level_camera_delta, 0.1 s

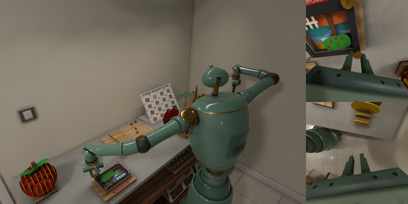R 713 663 1545, 0 100 0, 37 0 93, 18. L -369 869 810, -6 99 15, -93 0 -38, 24. Base. Camera 952, -1 44 90, 100 2 0

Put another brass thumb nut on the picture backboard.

R500500500 L500507500500500500510
